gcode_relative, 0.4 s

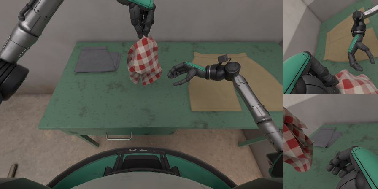R 447 -145 987, -30 80 -52, 93 36 1, 40, tips 15 19 124, 21 74 126, 4 75 125, -12 75 122, -27 77 109. L 475 -7 1188, 3 -8 -100, -35 93 -9, 0, tips 15 -37 126, 21 -50 126, 4 -51 126, -12 -47 122, -27 -49 109. Base. Head 0 56. Camera 79 0 1426, 54 0 -84, 0 -100 0

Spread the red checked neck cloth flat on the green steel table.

T1 G91 G1 X9.2 Y17.8 Z15.9 A11.4 B4.5 C-2.9 S40.6
T2 G91 G1 X-3.4 Y-3.1 Z10.2 A0.0 B-0.1 C-6.1 S0.0
